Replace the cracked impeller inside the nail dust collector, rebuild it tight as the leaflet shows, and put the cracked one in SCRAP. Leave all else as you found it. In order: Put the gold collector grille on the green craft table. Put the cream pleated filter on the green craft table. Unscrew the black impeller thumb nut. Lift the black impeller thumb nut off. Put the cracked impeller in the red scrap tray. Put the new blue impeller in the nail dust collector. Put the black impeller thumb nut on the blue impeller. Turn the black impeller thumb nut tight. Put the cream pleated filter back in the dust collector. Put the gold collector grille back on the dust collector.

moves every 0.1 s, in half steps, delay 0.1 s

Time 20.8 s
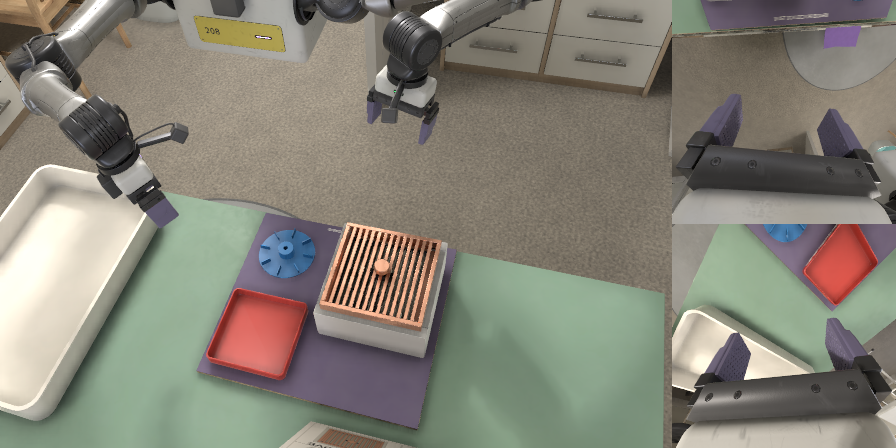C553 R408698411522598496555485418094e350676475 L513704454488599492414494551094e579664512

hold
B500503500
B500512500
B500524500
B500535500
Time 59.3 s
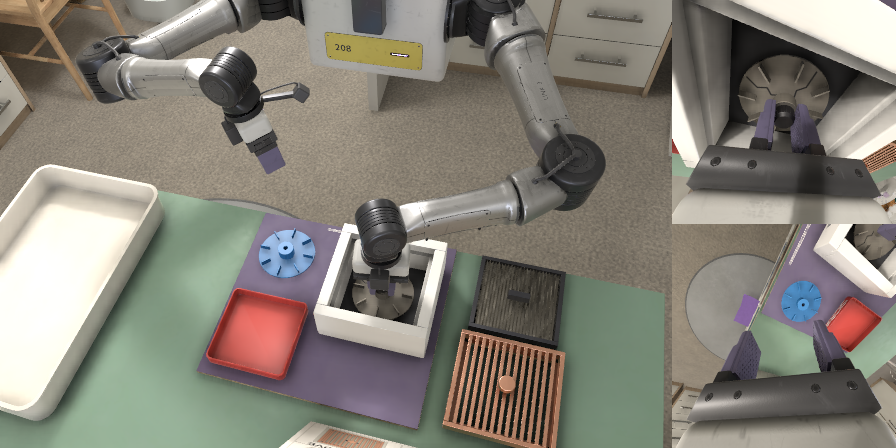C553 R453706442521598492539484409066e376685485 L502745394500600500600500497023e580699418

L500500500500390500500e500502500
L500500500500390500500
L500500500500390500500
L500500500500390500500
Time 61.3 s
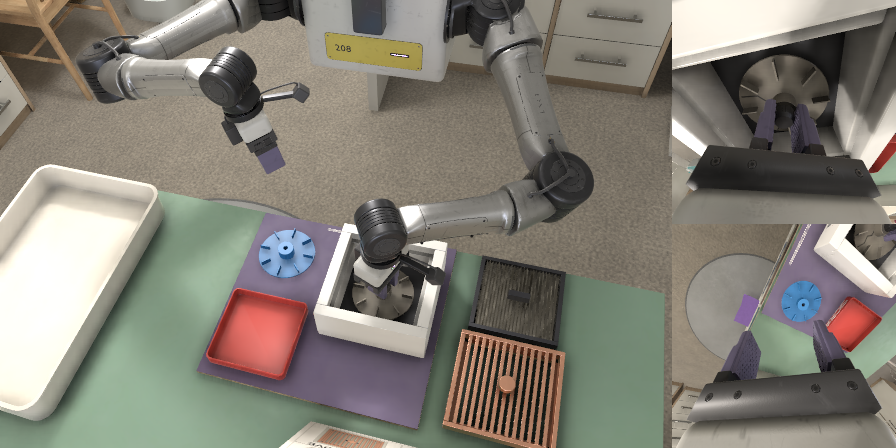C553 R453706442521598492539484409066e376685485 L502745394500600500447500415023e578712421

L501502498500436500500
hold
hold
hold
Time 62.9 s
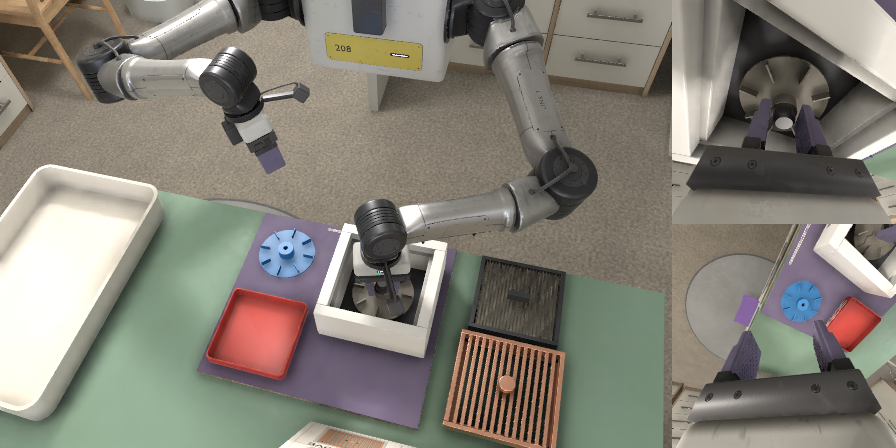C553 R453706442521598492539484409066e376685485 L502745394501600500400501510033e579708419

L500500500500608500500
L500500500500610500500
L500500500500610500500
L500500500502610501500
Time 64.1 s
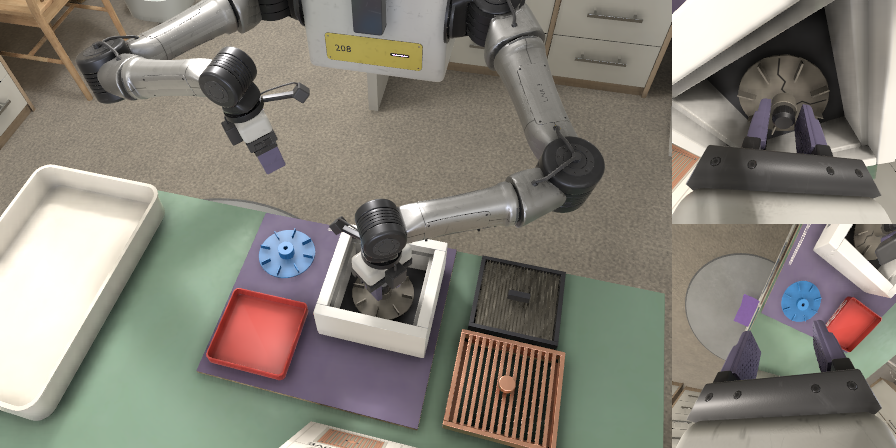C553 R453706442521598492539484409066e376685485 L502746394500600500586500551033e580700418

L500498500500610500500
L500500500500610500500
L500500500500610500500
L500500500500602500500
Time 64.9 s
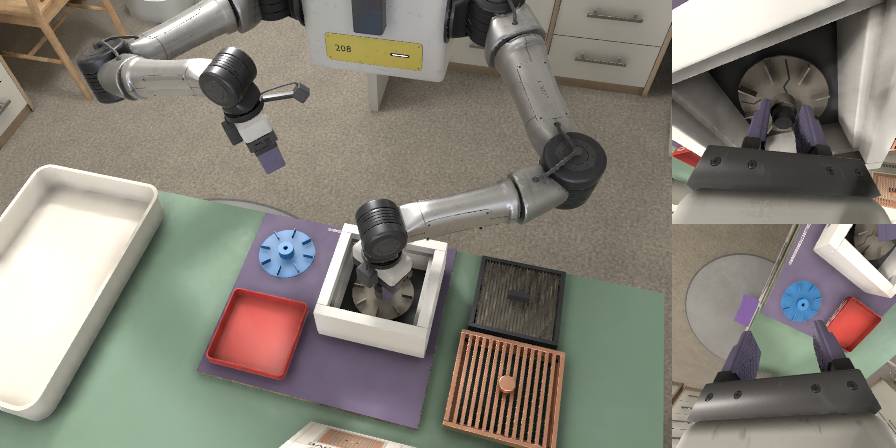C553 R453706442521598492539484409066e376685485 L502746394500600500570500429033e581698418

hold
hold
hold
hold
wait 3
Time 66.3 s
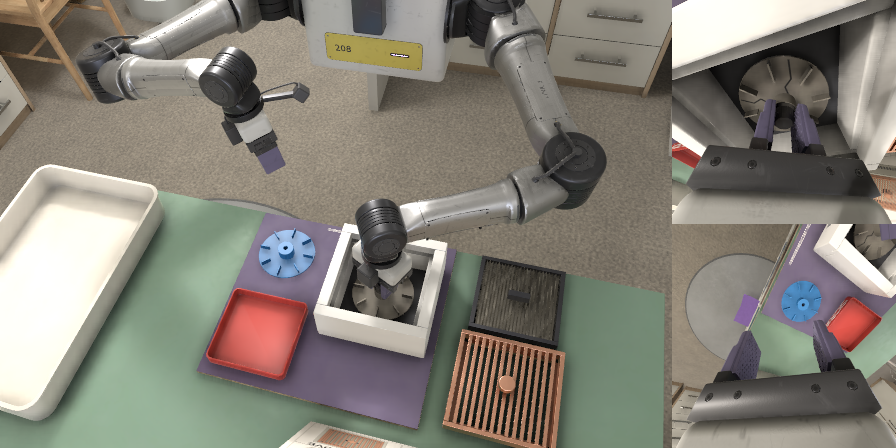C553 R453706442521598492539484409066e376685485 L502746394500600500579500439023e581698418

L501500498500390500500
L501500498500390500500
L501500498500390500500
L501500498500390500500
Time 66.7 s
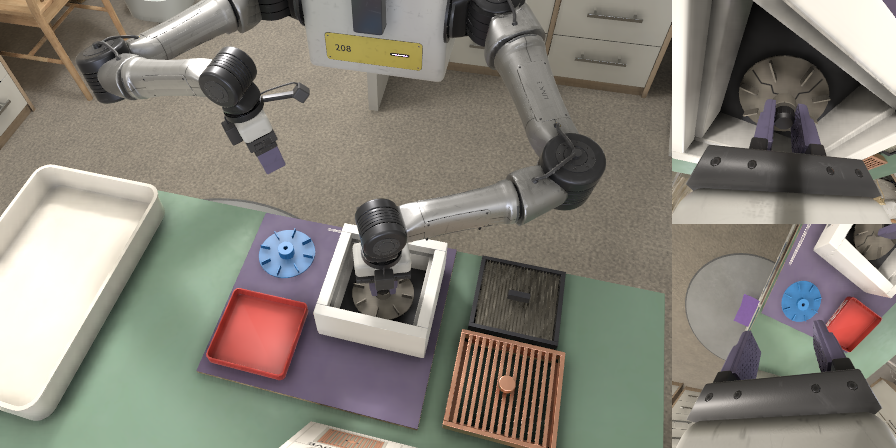C553 R453706442521598492539484409066e376685485 L502745394500600500598500518023e580699418

L501500498500392500500
L501500498500390500500
L501500498500390500500
L501500498502390501500
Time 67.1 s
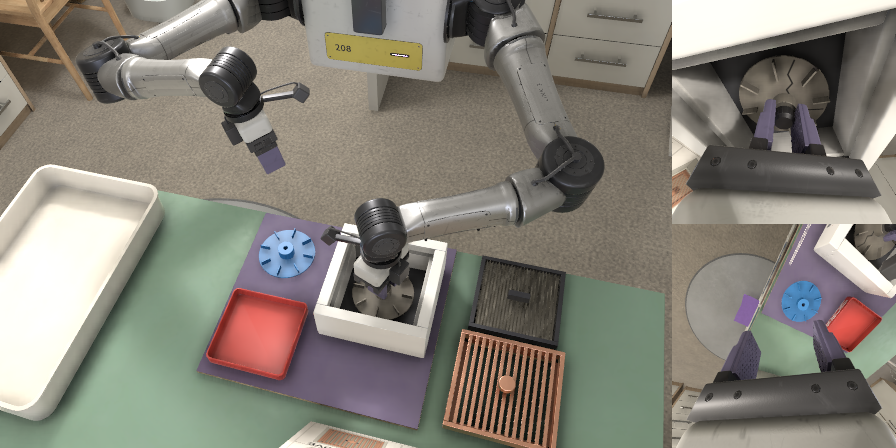C553 R453706442521598492539484409066e376685485 L502745394500600499553500585023e580701418

L501500498502390501500
L501500498500390500500
L500500500500390500500
L500500500500392500500
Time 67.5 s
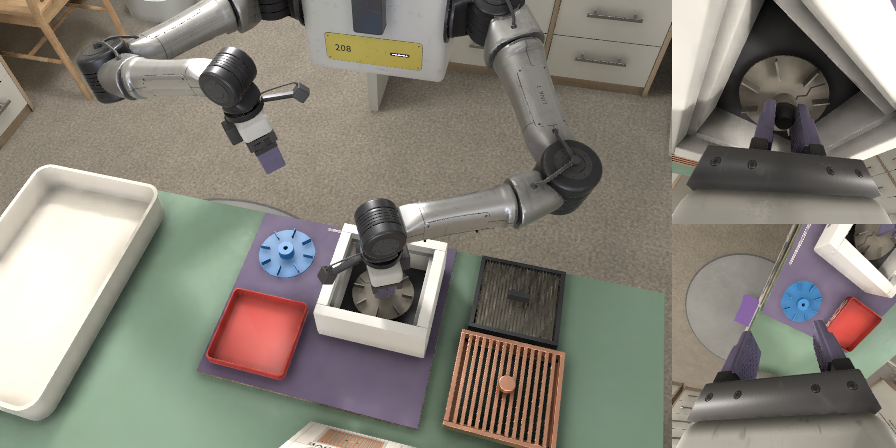C553 R453706442521598492539484409066e376685485 L502745394500600500472500596023e580703419

L500500500500392500500
L500500500499390502500
L500500500499390502500
L500500500499390502500
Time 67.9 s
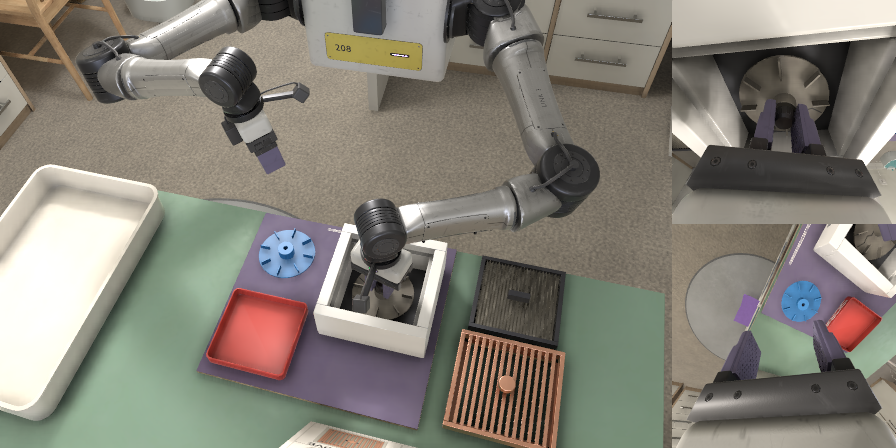C553 R453706442521598492539484409066e376685485 L502745394500600500410500544023e579706419

L500500500500390500500
L500500500500390500500
L500500500499390502500
L500500500500392500500
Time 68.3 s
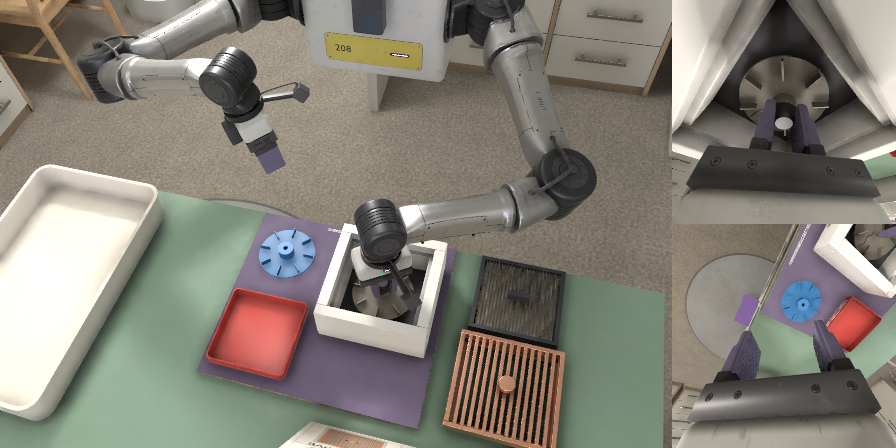C553 R453706442521598492539484409066e376685485 L502745394500600500408500462023e579709420

L500500500500390500500
L500502500500390500500
L500502500500398500510e499512504
L500502500500436500500
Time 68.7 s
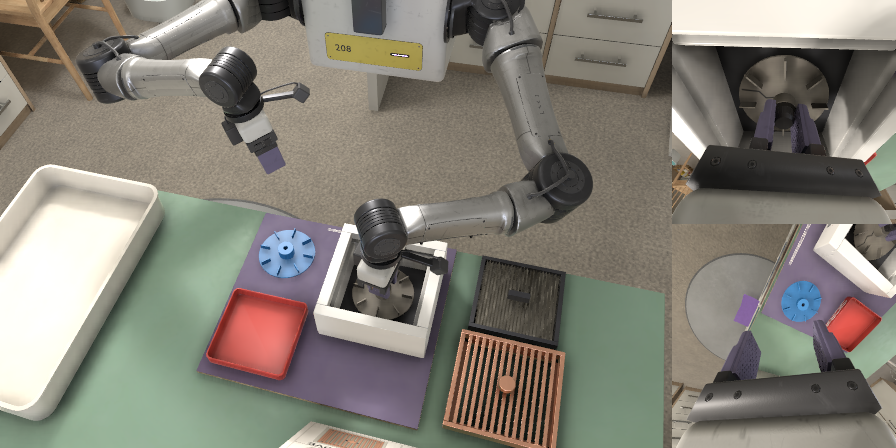C553 R453706442521598492539484409066e376685485 L502745394500600500466500406023e578713421

hold
hold
L500500500500508500500
L500498500500546500500
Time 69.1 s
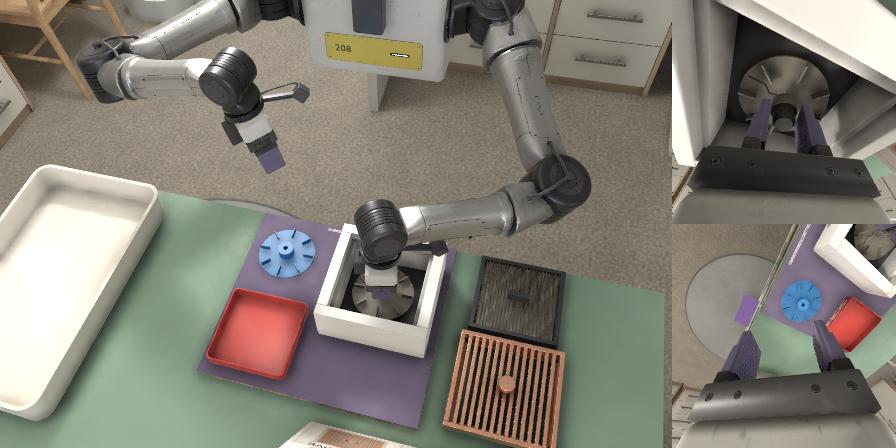C553 R453706442521598492539484409066e376685485 L502746394500600500494500400033e578714421

L501498498500588500500
L500500500500608500500
L500500500499610502500
L500500500500608500500
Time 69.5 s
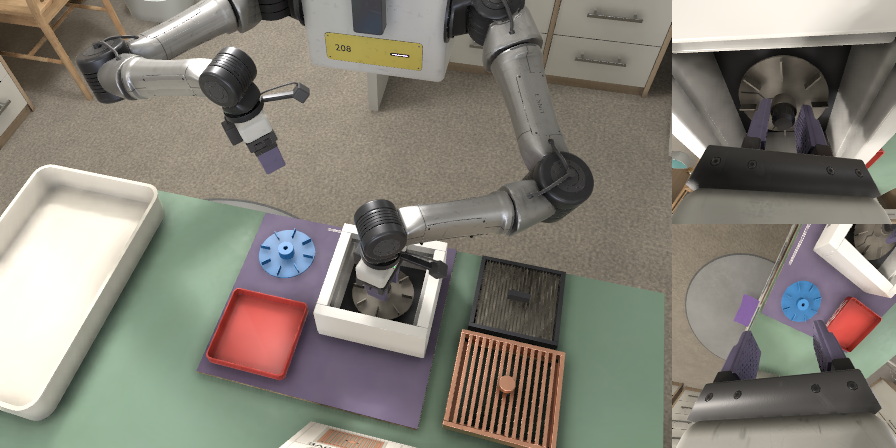C553 R453706442521598492539484409066e376685485 L502745394500600500442500419033e578711420

L500500500500608500500
L500500500500610500500
L500500500500610500500
L500500500500610500500
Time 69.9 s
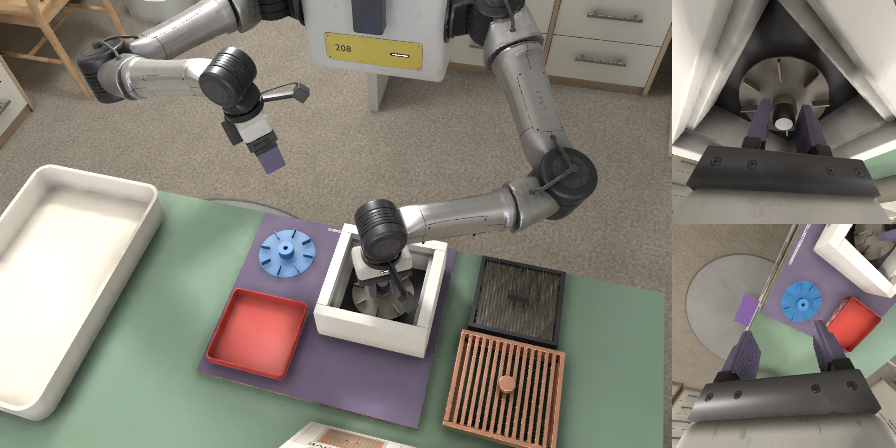C553 R453706442521598492539484409066e376685485 L502746394500600500401500488033e579708420

L500498500500610500500
L500500500500610500500
L500500500500610500500
L500500500500608500500
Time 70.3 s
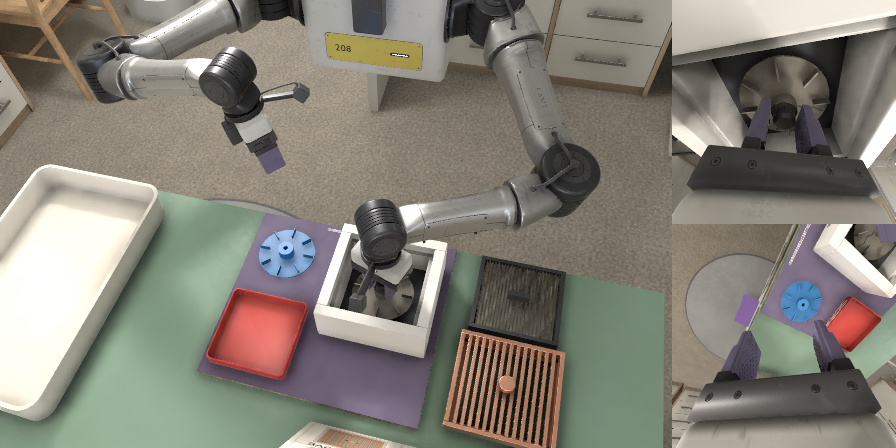C553 R453706442521598492539484409066e376685485 L502746394500600500425500566033e580705419

L500500500500608500500
L500500500500610500500
L500500500500610500500
L500498500500610500500
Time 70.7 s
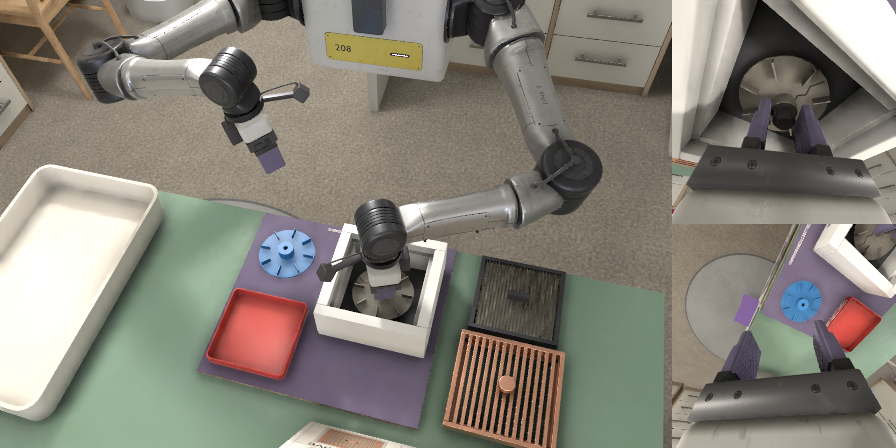C553 R453706442521598492539484409066e376685485 L502746394500600500499500600033e580703419

L500500500500608500500
L500500500500608500500
L500500500500610500500
L501500498500610500500
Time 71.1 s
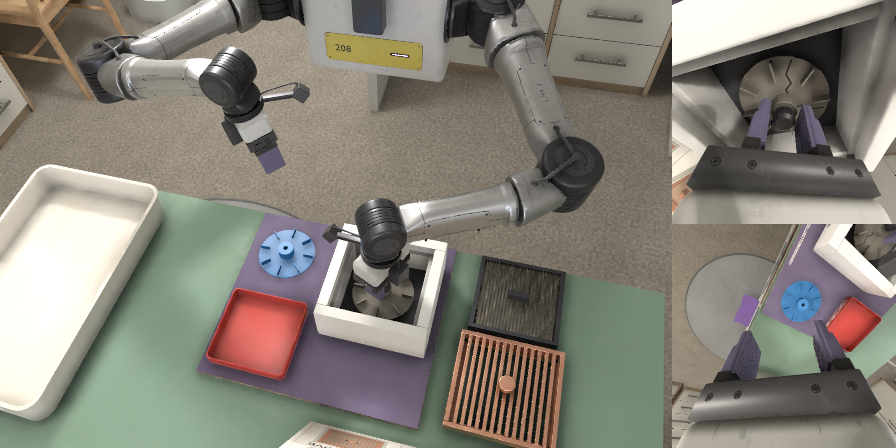C553 R453706442521598492539484409066e376685485 L502746394500600499573500568033e580701418

L501500498501610498500
L500500500501610498500
L499500502500608500500
L500500500500608500500
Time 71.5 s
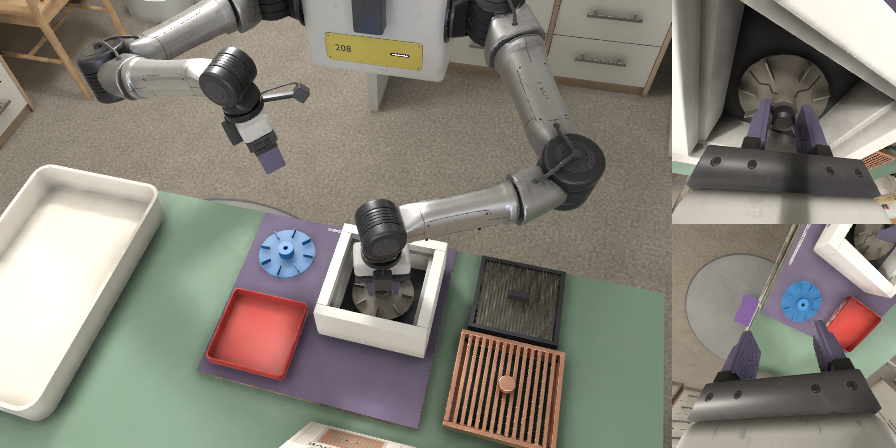C553 R453706442521598492539484409066e376685485 L502746394500600500600500490033e580699418

L500500500500602500500
L500500500500564500500
L500500500500522500500
hold
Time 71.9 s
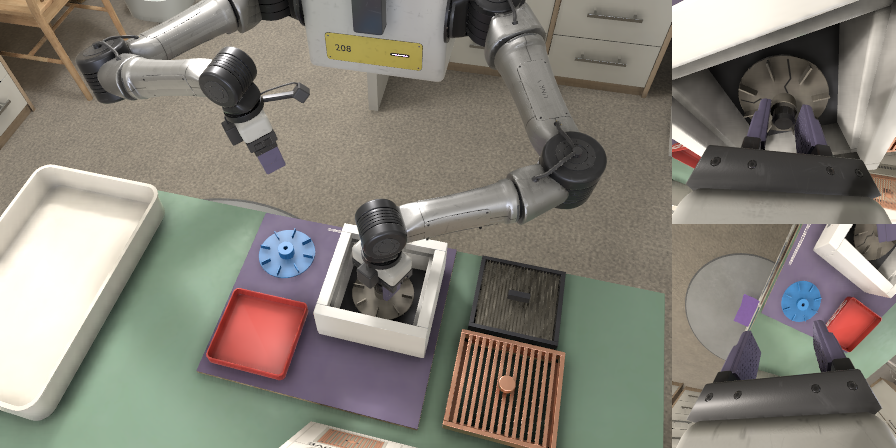C553 R453706442521598492539484409066e376685485 L502746394500600500571500430033e580697418

L500500500500500500467
hold
hold
hold
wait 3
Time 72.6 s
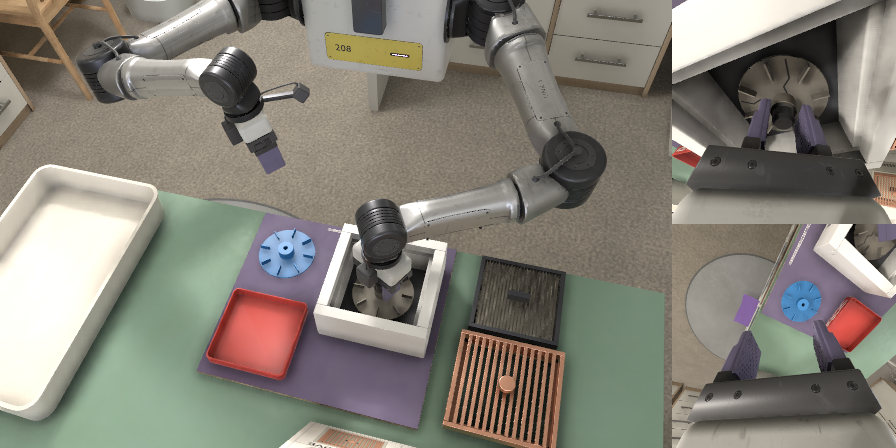C553 R453706442521598492539484409066e376685485 L502746394500600500570500428031e580697418

hold
hold
hold
L500500500500452500500
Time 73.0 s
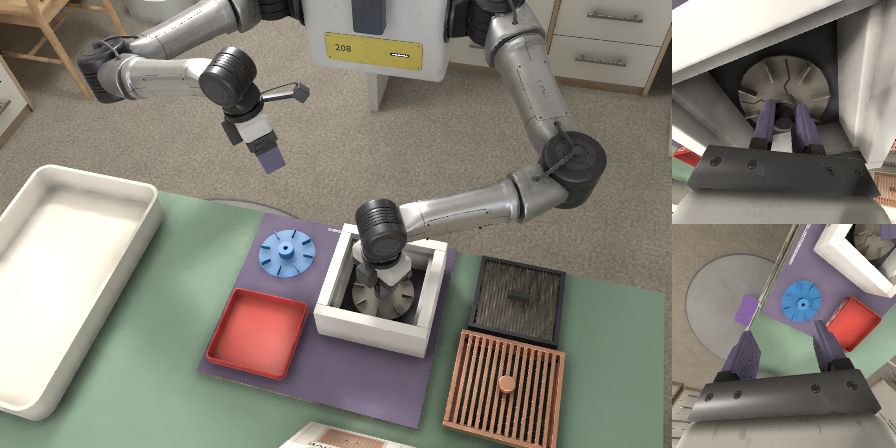C553 R453706442521598492539484409066e376685485 L502746394500600500570500428023e580697418

L500500500500406500500
L500500500500392500500
L500500500500392500500
L500500500500390500500
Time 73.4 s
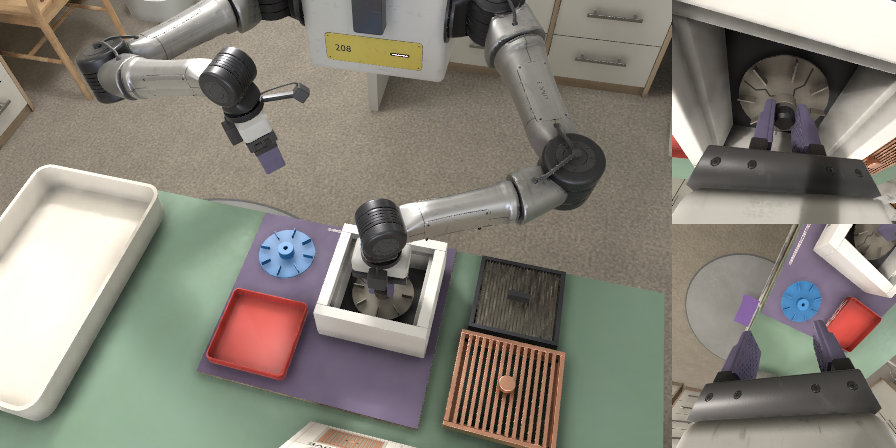C553 R453706442521598492539484409066e376685485 L502745394500600500599500486023e580699418

L500500500500390500500e500502500
L500500500500390500500
L500500500500390500500
L500500500499390502500
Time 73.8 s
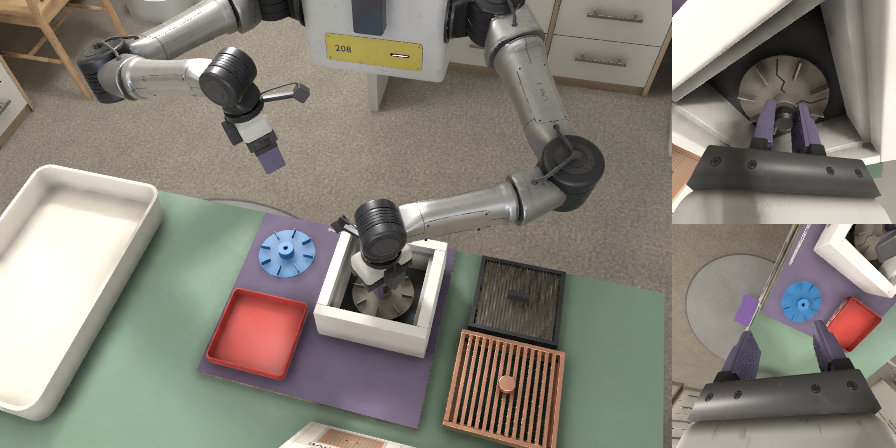C553 R453706442521598492539484409066e376685485 L502745394500600500576500565023e580700418

L500500500499392502500
L500500500500392500500
L500500500500390500500
L500500500500390500500
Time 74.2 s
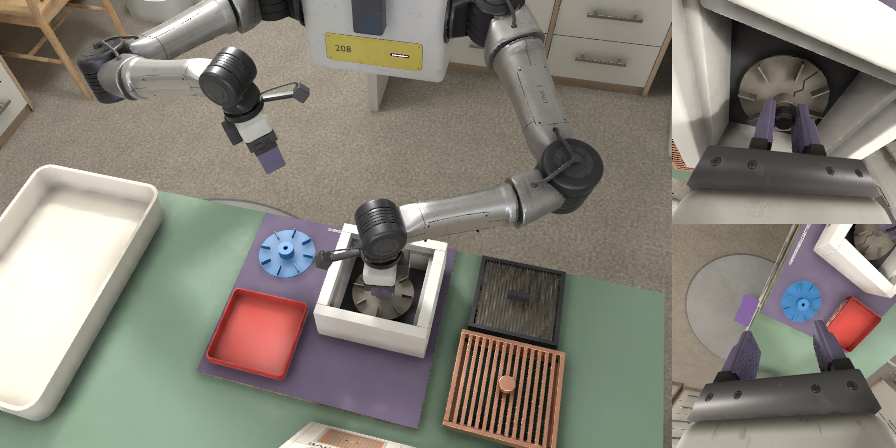C553 R453706442521598492539484409066e376685485 L502745394500600500504500600023e580702418

L500500500500390500500
L500500500500390500500
L501500498500390500500
L501500498500390500500
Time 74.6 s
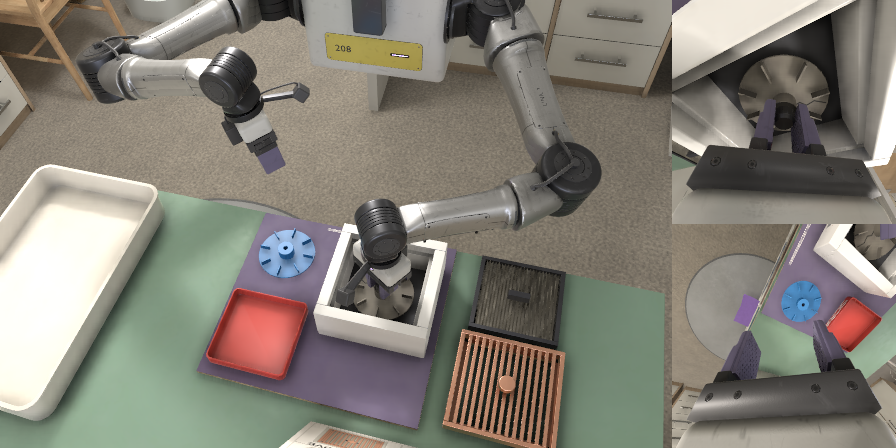C553 R453706442521598492539484409066e376685485 L502745394500600500428500569023e580705419

L501500498500390500500
L501500498500390500500
L501500498500390500500
L501500498500392500500
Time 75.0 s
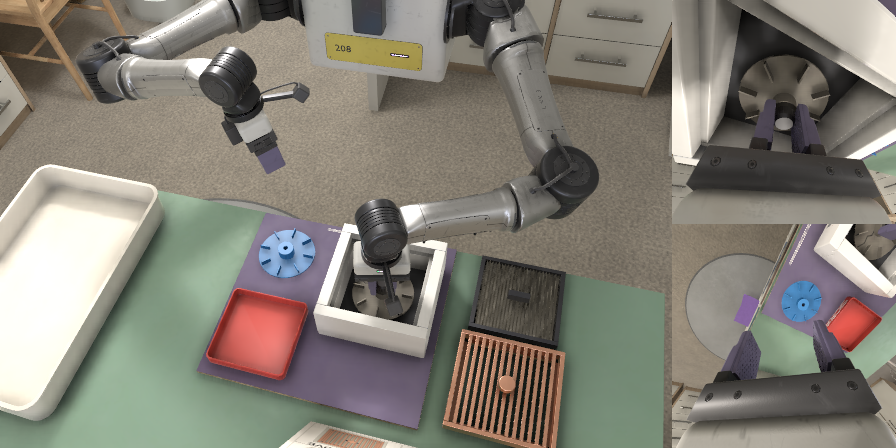C553 R453706442521598492539484409066e376685485 L502745394500600500400500492023e580707419

L501500498501392498500
L501500498501390498500
L501500498500390500500
L501502498500390500500
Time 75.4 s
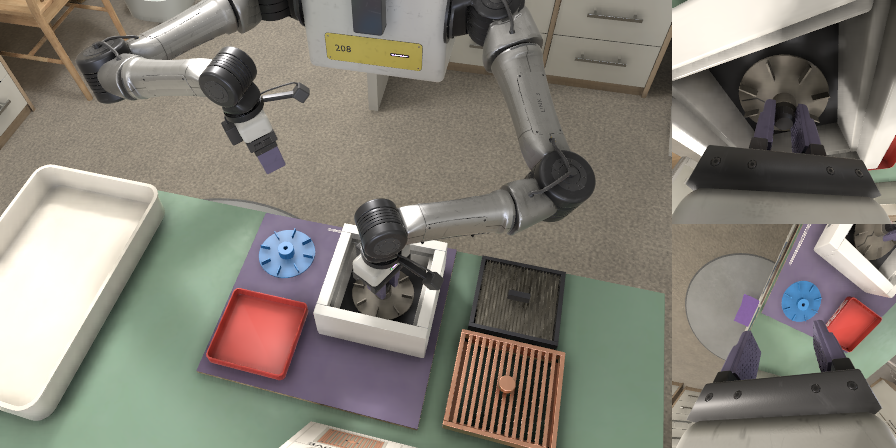C553 R453706442521598492539484409066e376685485 L502745394500600500439500421023e579711420

L501502498500398500510
L501502498500436500500
hold
hold
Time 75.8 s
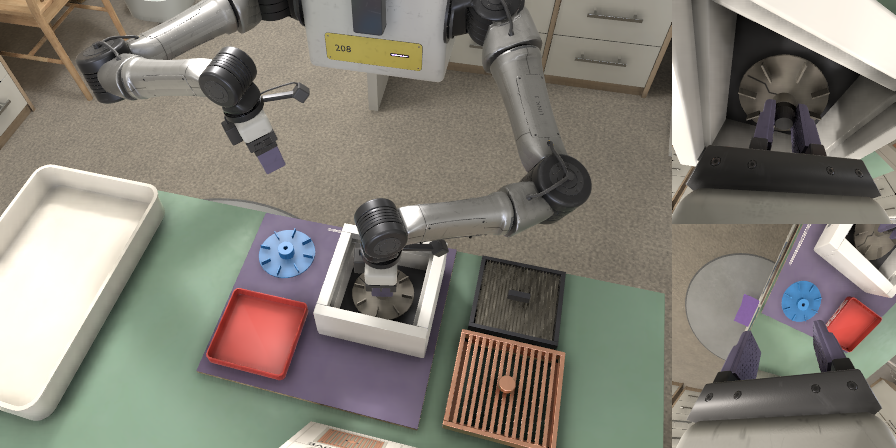C553 R453706442521598492539484409066e376685485 L502745394500600500494500400024e578714421

L500500500500500500500
hold
L499500502500508500500
L500500500500548500500
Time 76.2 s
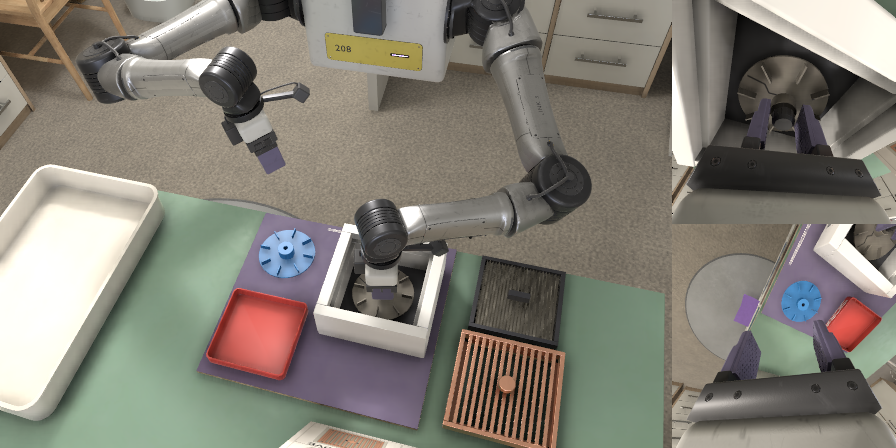C553 R453706442521598492539484409066e376685485 L502746394500600500493500400033e578714421

L500500500500588500500
L500500500500606500500
L500498500500610500500
L500500500500610500500
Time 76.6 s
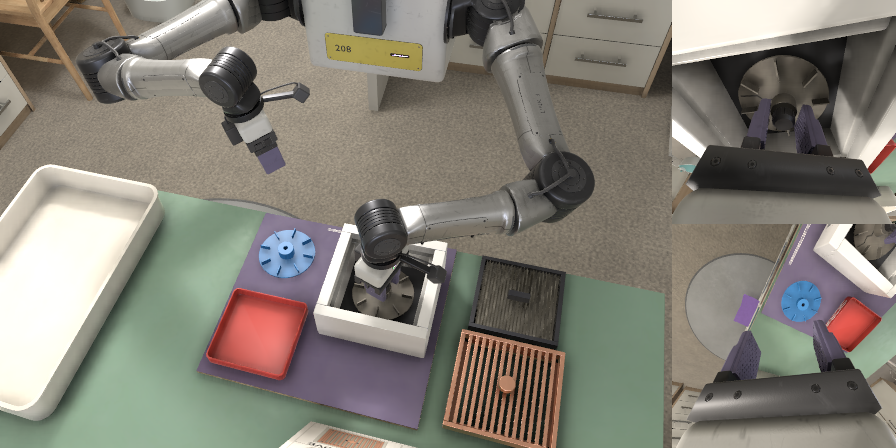C553 R453706442521598492539484409066e376685485 L502745394500600500434500425033e579711420

L500500500500610500500
L500500500500608500500
L500500500500610500500
L500500500500610500500
